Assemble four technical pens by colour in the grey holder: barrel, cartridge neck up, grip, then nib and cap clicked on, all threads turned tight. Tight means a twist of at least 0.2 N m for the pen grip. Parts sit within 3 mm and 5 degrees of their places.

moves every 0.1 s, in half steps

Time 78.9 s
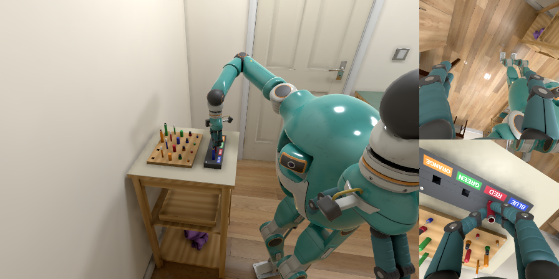C533 R505647467499600499533500406005t500489646i512510647m488512647e539570531 L549579298500600500475500597126t500575645i512426647m488426647e619543283

Rt500496500i500504500m500505500
R500498500t500492500i500509500m500508500
R500486500t500487500i500513500m500512500
R498468500t500489499i500511499m500509500
R494452504
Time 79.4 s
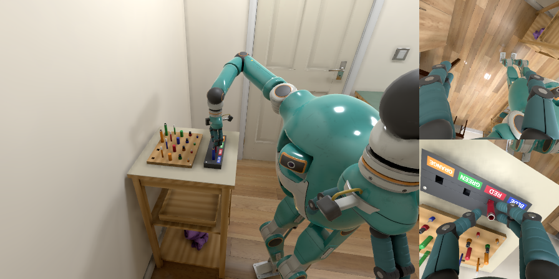C533 R505644467499600499533500406029t500476646i512522647m488523647e540569531 L549579298500600500475500597126t500575645i512426647m488426647e619543283

R484442509
R459450526
R432466543
R416482552
R411490556500498500500
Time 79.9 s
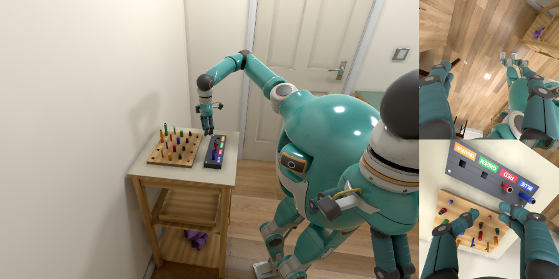C533 R492633475499600499533499406034t500474645i512525646m488525647e541567531 L549579298500600500475500597126t500575645i512426647m488426647e619543283

R411496554e478506491
R413496556e473506487
R411494556
R411498556
R409496556502498502500
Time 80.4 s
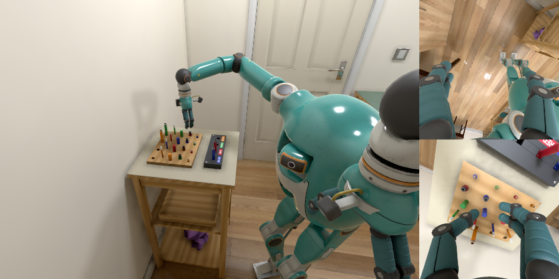C533 R468632490500600498534499406034t500474645i512525646m488525647e533570528 L549579298500600500475500597126t500575645i512426647m488426647e619543283

R411496556
R411496556
R411498554
R416506552500498502500
R424518549
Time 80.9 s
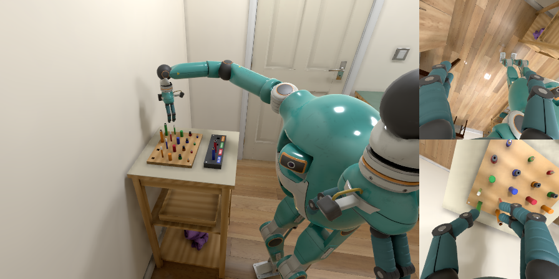C533 R444631505500600498536498407034t500474645i512525646m488525647e518577517 L549579298500600500475500597126t500575645i512426647m488426647e619543283

R449530532
R475536515
R492524506
R498510502
hold
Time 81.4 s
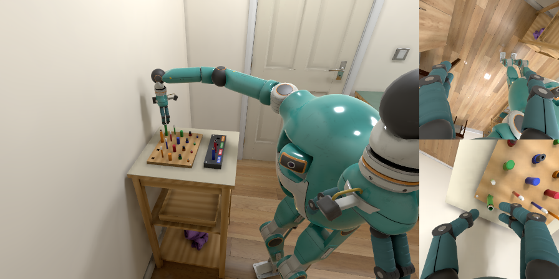C533 R437638510499600498536499407034t500474645i512525646m488525647e512581512 L549579298500600500475500597126t500575645i512426647m488426647e619543283

hold
hold
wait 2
R500514500t500505500i500496500m500494500
R498528500
R498540500i500496500
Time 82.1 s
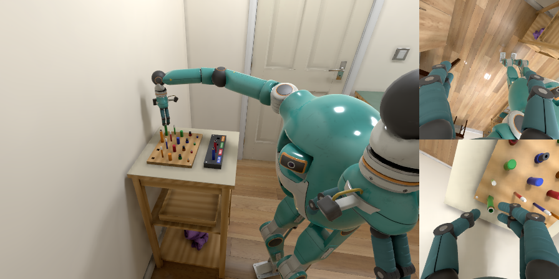C533 R437641510499600498536499407028t500477645i512523646m488521647e512582512 L549579298500600500475500597126t500575645i512426647m488426647e619543283

R500542500t500505500i500496500m500494499
R500530500t500505500i500496500m500494500
R500512500i500496500
R500502500502500500500t500505500i500496500m500495500
Rt500504500i500496500m500495500
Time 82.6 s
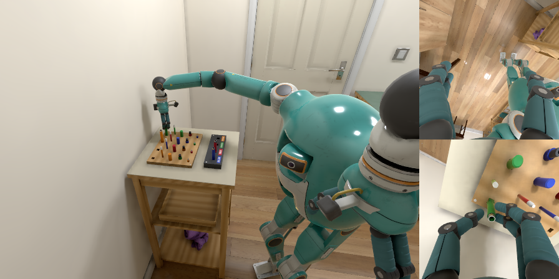C533 R437647510499600499536499407015t500483645i512517646m488514647e512585512 L549579298500600500475500597126t500575645i512426647m488426647e619543283

Rt500504500i500496500m500495500
Rt500505500i500496500m500495500
Ri500496500m500495500
Rt500505500i500496500m500494500
Rt500499500i500498500m500499500
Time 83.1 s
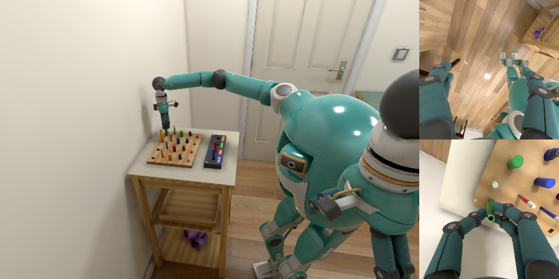C533 R437647510499600499536500407005t500488646i512513647m488508647e512585512 L549579298500600500475500597126t500575645i512426647m488426647e619543283

R500498500t500502499m500498499
R500492500i500499499
R500484500t500505499i500498499m500497499
R500472500
R504462498
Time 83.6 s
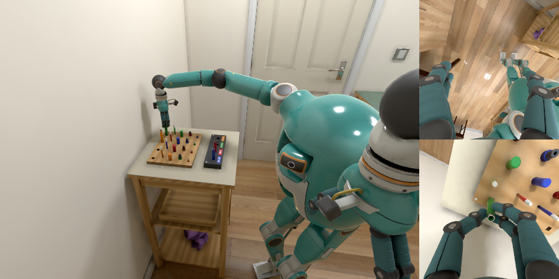C533 R437644510499600499536500407004t500489646i512512647m488507647e512584512 L549579298500600500475500597126t500575645i512426647m488426647e619543283

R524450491t500503499
R547448482
R571458471
R590476464
R598490462
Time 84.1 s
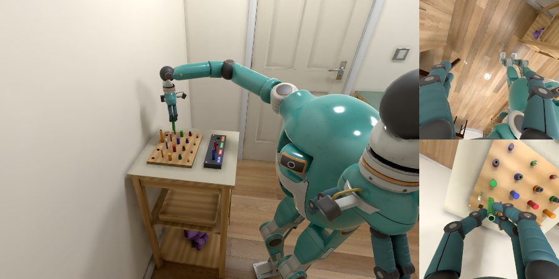C533 R451633504498600500536501407003t500489646i512513647m488507647e525575523 L549579298500600500475500597126t500575645i512426647m488426647e619543283

R598494460
R600496459
R600496461
R600496461496500498500
R600496461
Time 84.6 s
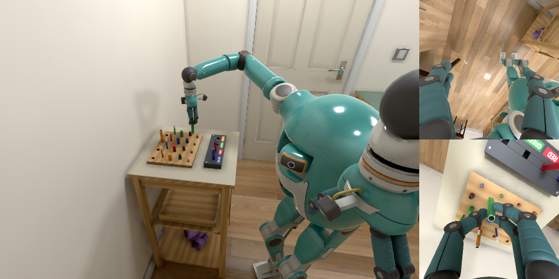C533 R478631493498600500536500407003t500489646i512513647m488507647e543567532 L549579298500600500475500597126t500575645i512426647m488426647e619543283

R600496459
R598498460
R594508462
R584520466e538490508
R553532478
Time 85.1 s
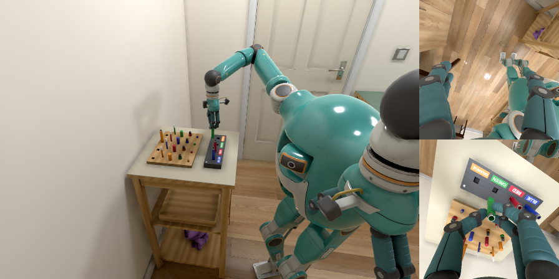C533 R504633483499600499536500407003t500489646i512513647m488507647e557561535 L549579298500600500475500597126t500575645i512426647m488426647e619543283

R524536491
R508528498
hold
R498502500
hold
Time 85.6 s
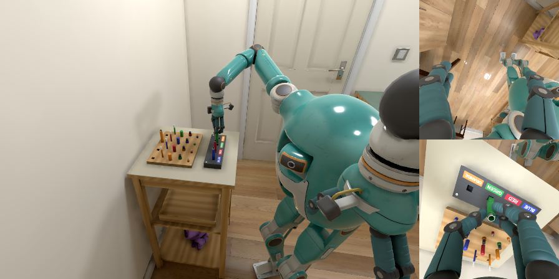C533 R507639482499600499536499407003t500489646i512513647m488507647e557561535 L549579298500600500475500597126t500575645i512426647m488426647e619543283

hold
hold
hold
R500508500500504500500
R498518500500506500500
R500524500
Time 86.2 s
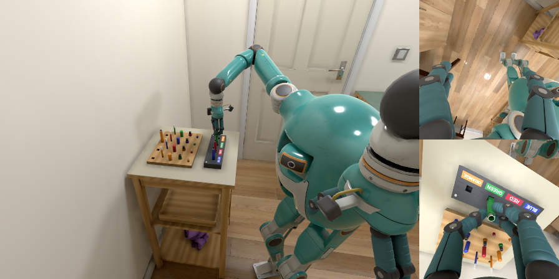C533 R507641482499600499533499406003t500489646i512513647m488507647e556562535 L549579298500600500475500597126t500575645i512426647m488426647e619543283

R500526500
R502526500
R502526500
R500516500
R498506500
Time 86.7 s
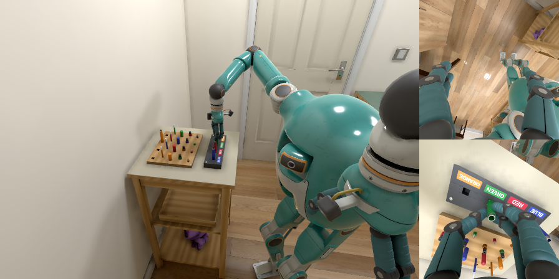C533 R507647482499600499533499406003t500489646i512513647m488507647e554563535 L549579298500600500475500597126t500575645i512426647m488426647e619543283

hold
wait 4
R500502500t500502499i500499500m500499500
R500504500t500501500i500499500m500499500
Rt500498500i500502500m500502500
Rt500497500i500503500m500503500
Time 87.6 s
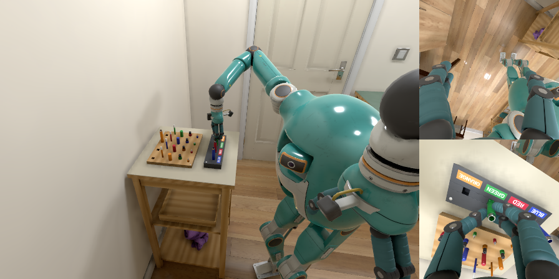C533 R507647482499600499533499406004t500489646i512513647m488507647e554563535 L549579298500600500475500597126t500575645i512426647m488426647e619543283

Rt500495500i500504500m500505500
R500500500t500492500i500508500m500512500
R500486500t500487500i500514500m500517500
R498466500i500510500
R490448502i500504500m500508500
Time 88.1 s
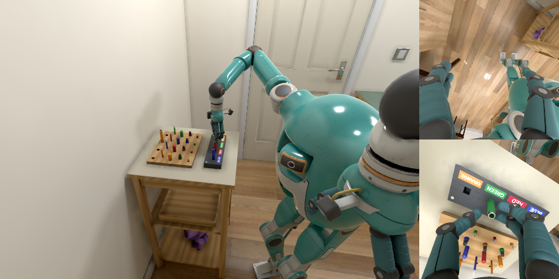C533 R506644482499600499533499406031t500476646i512526647m488523647e555562535 L549579298500600500475500597126t500575645i512426647m488426647e619543283

R476442503
R444452507
R411468512
R395484515
R393492515500498500500
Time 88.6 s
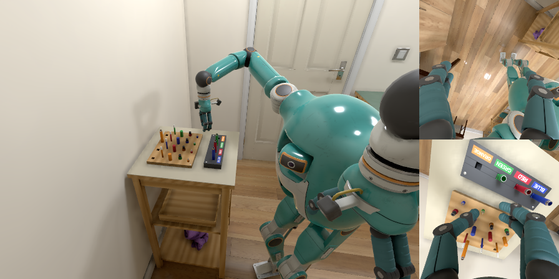C533 R489633484500600498533499406034t500474646i512525647m488525647e546565533 L549579298500600500475500597126t500575645i512426647m488426647e619543283

R391496515
R391496515502498502500
R393496515e428522465
R393494515
R391494515
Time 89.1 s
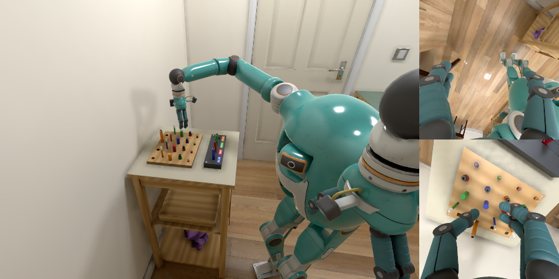C533 R460631489500600498535499406034t500474646i512525647m488525647e527573524 L549579298500600500475500597126t500575645i512426647m488426647e619543283

R393498515
R397506515502498502500
R405516516
R435530511
R468538507
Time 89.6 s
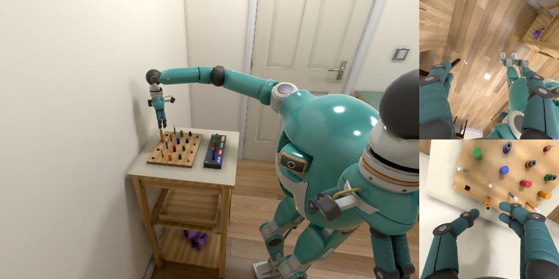C533 R436634492500600498536498407034t500474646i512525647m488525647e509580507 L549579298500600500475500597126t500575645i512426647m488426647e619543283

R488526503
R498510502
R500502500
hold
hold
hold
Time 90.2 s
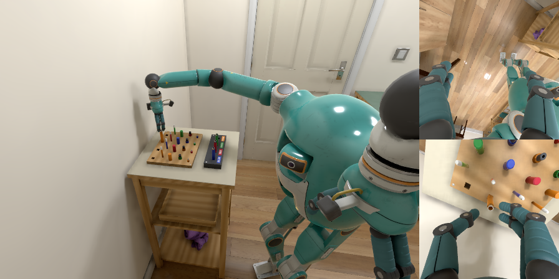C533 R434638492499600499536499407034t500474646i512525647m488525647e508582506 L549579298500600500475500597126t500575645i512426647m488426647e619543283

hold
R500514502t500506500i500494500m500493500
R500528502
R500540500t500506500i500494500
R500542500t500506499i500494499m500493499
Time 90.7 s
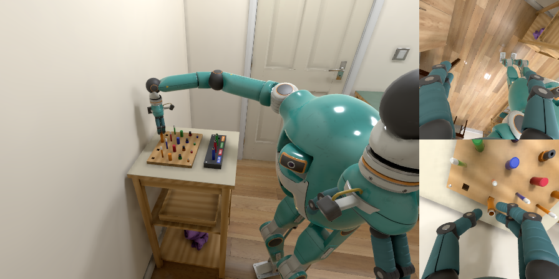C533 R434644493499600499535499407022t500480646i512519647m488519647e508584506 L549579298500600500475500597126t500575645i512426647m488426647e619543283

R500530500t500506500i500494500m500493500
R500514500t500506500i500495500
Rt500505500i500495500m500494500
Rt500506500i500495500m500494500
Rt500506500i500495500m500494500
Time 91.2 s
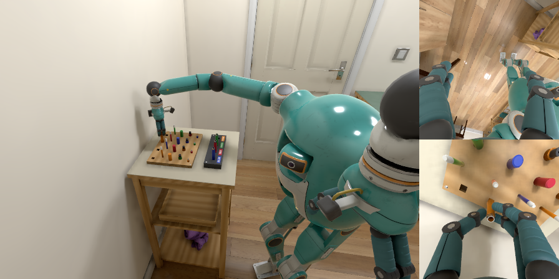C533 R434647492499600499536499407006t500488646i512512647m488510647e508586506 L549579298500600500475500597126t500575645i512426647m488426647e619543283

Rt500505500i500495500m500494500
Rt500502499i500498499m500497499
Rt500502498
Rm500498498
hold
R500492500
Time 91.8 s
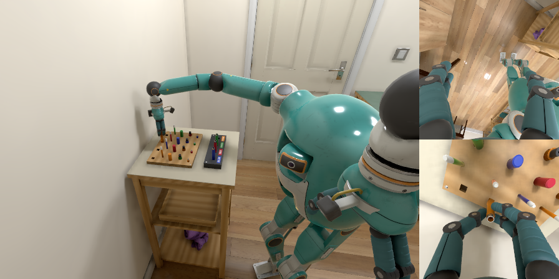C533 R434647493499600499535499407005t500488646i512512647m488509647e508586506 L549579298500600500475500597126t500575645i512426647m488426647e619543283

R500482500
R500468500
R500458500
R510440500
R522426501
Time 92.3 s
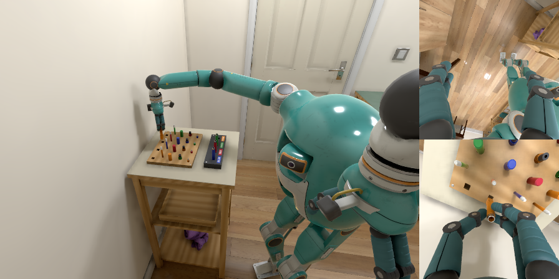C533 R435637493499600499536499407005t500489645i512512647m488509647e509581507 L549579298500600500475500597126t500575645i512426647m488426647e619543283

R546428504
R570446503
R592468506498500500500
R604486507
R610494507
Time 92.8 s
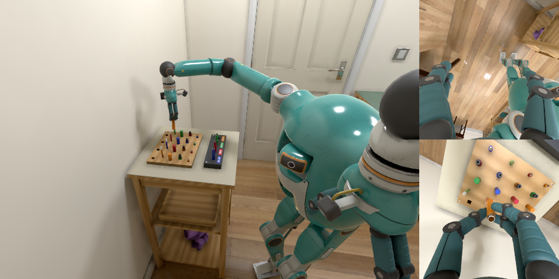C533 R455625494498600499536500407005t500489645i512512647m488509647e525573522 L549579298500600500475500597126t500575645i512426647m488426647e619543283

R610496505
R612496505
R610496505
R610496507
R608496507
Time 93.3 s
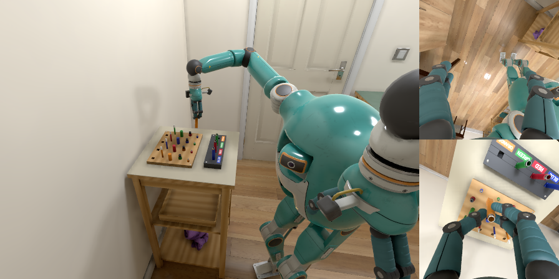C533 R484624495498600499536500407005t500489645i512512647m488509647e550563534 L549579298500600500475500597126t500575645i512426647m488426647e619543283

R606504505e593474516
R600516505
R580538504
R558558505500500496500
R530562503
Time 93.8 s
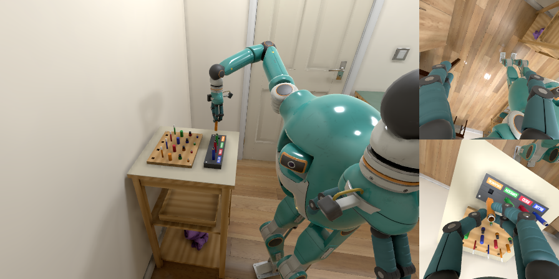C533 R508631496499600499535499407005t500489645i512512647m488509647e570558536 L549579298500600500475500597126t500575645i512426647m488426647e619543283

R510552502
R502532500
hold
hold
hold
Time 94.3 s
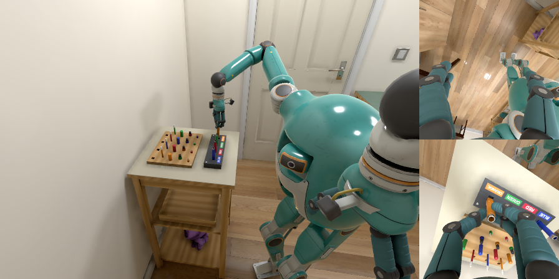C533 R509639496500600499536499407005t500489645i512512647m488509647e569557536 L549579298500600500475500597126t500575645i512426647m488426647e619543283

hold
hold
hold
R502510498500502500500
R502520496500504500500
R502524498500504500500
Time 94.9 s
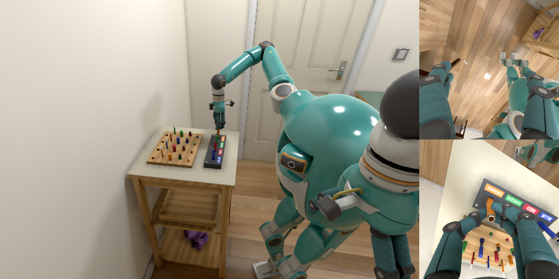C533 R509641496500600499534499406005t500489645i512512647m488509647e568558536 L549579298500600500475500597126t500575645i512426647m488426647e619543283

R500526500
R502526502
R502524502
R500516502
hold
